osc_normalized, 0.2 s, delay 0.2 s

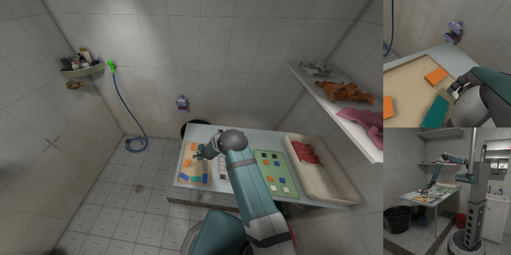R 487 422 900, -7 14 -99, 85 52 1, 55, tips 15 -1 125, 15 95 126, 6 44 74. Base. Camera 8 213 1790, 58 34 -74, 50 -86 0

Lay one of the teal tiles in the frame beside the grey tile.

[0.007, 0.014, -0.089, 0.010, 0.007, -0.015, -0.07, 0.000, 0.024, 0.000, -0.001, -0.023, 0.000, 0.000, 0.000, 0.000, 0.000, 0.000, 0.000]
